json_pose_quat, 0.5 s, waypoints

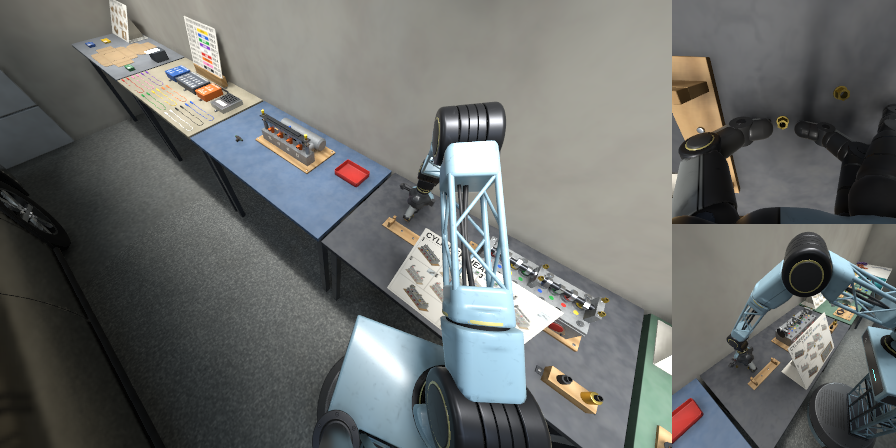R 796 128 11, 0 0 -100, 93 -38 0, 26, tips 0 -26 158, 30 124 157, 0 23 160, -30 124 157. Base. Camera 8 228 938, 54 20 -82, 35 -94 0
{"arm": {"position": [0.796, 0.128, 0.011], "rotation": [0.001, 0.830, 0.558, -0.001], "gripper": 0.026, "thumb": [0.000, -0.026, 0.158], "index": [0.030, 0.124, 0.157], "middle": [0.000, 0.023, 0.160], "ring": [-0.030, 0.124, 0.157]}, "base": [0.000, 0.000, 0.000]}

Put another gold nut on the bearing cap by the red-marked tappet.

{"arm": {"position": [0.796, 0.129, 0.003], "rotation": [0.002, 0.830, 0.558, 0.001], "index": [0.030, 0.124, 0.158]}}
